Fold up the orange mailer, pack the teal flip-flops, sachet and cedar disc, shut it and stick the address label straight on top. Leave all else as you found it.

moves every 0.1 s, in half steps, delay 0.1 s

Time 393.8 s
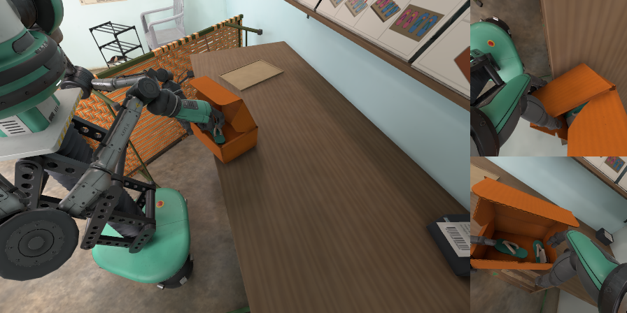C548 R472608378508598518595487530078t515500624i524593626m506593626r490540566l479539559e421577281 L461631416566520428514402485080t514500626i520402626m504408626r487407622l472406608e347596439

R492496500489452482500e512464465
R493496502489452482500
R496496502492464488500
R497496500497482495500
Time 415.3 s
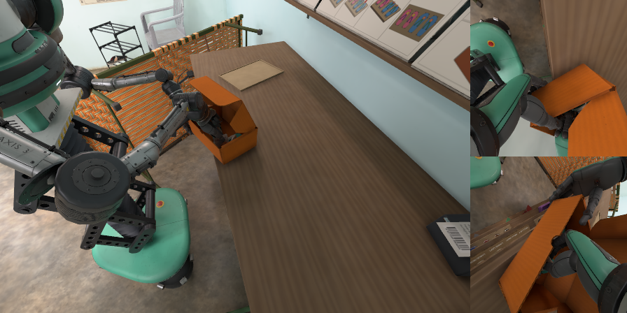C548 R482632391560580491463537585005t515535624i524554625m506556625r490543555l478542551e440568298 L461631416566521428513402484081t515500626i520401626m504408626r487407622l472406608e347596439

Rt500498500i500502500m500502500
Rt500498500i500503500m500503500
Rt500494500i500507500m500507500r500499501l500499501
Rt500494500i500510500m500508500r500499502l501497503
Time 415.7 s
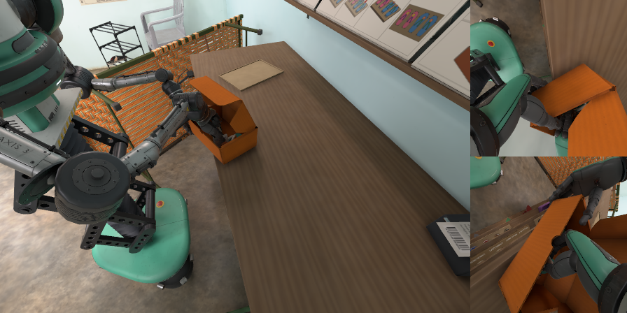C548 R482632391560580491463537585010t514533624i524557625m506559625r490543556l478542551e440568298 L461631416566520428513402485080t515500626i520401626m504408626r487407622l472406608e347596438

Rr500499505l500499504
Rr500499504l501498504
Rr500499507l501499505
Rr500499505
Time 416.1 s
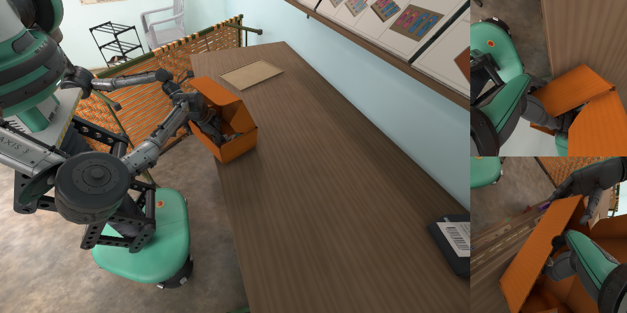C548 R482632391560580491463537585024t514527624i524566625m506566625r490541560l478539555e440568298 L461631416567520428513402485080t515500626i520401626m504408626r487407622l472406608e347596438

Rr500499504l500500503
Rr500500502
Rl500500501 Lt499471501r501507500
R499498499
R494486497503498497500
R490474493505498494500
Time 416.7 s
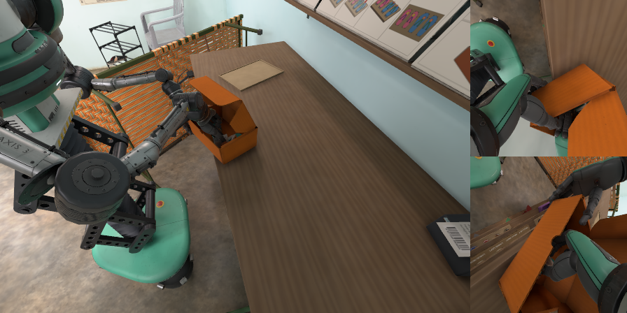C548 R482632391560580491463537585024t514527624i524566625m506566625r490540566l479539559e440568298 L461631416567520428513402485081t514500626i520401626m504408626r488407622l472406608e347596438

R487466488508500494500
R486464485510500495500
R485462484508502497500
R486460479508504497500
